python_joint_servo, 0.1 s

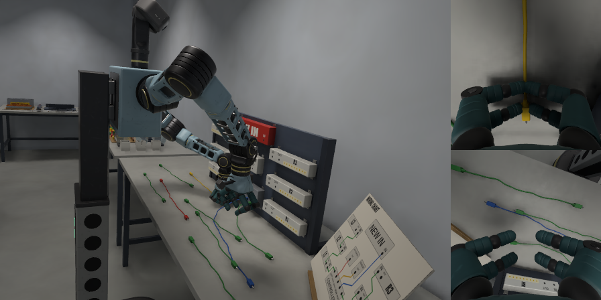R joints 16 110 -53 131 82 -49 -76, 287 -401 173, 2 2 -100, -30 96 1, 24, tips 19 -20 109, 19 20 109, -19 20 109, -19 -20 109. L joints 43 11 -72 61 46 -72 -132, 467 50 -8, 0 -3 -100, 100 -1 0, 0, tips 19 4 108, 19 -6 107, -19 -11 108, -19 11 108. Torso joints 805. Base. Camera -184 -1214 589, 44 87 -22, 90 -43 9
right.servo_j([0.282, 1.925, -0.916, 2.285, 1.437, -0.863, -1.322])
right.gripper.move(0.024)
right.move_thumb(0.019, -0.020, 0.109)
right.move_index(0.019, 0.020, 0.109)
right.move_middle(-0.019, 0.020, 0.109)
right.move_ring(-0.019, -0.020, 0.109)
left.servo_j([0.742, 0.184, -1.251, 1.060, 0.810, -1.262, -2.301])
left.gripper.move(0.000)
left.move_thumb(0.019, 0.004, 0.108)
left.move_index(0.019, -0.006, 0.107)
left.move_middle(-0.019, -0.011, 0.108)
left.move_ring(-0.019, 0.011, 0.108)
torso.move(0.805)
base.move(0.000, 0.000, 0.000)

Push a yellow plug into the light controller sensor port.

right.gripper.move(0.025)
right.move_index(0.019, 0.021, 0.109)
right.move_middle(-0.019, 0.021, 0.109)
left.servo_j([0.735, 0.238, -1.242, 1.196, 0.802, -1.329, -2.213])
left.move_thumb(0.019, -0.010, 0.094)
left.move_index(0.019, 0.014, 0.086)
left.move_middle(-0.019, 0.010, 0.086)
left.move_ring(-0.019, -0.010, 0.086)
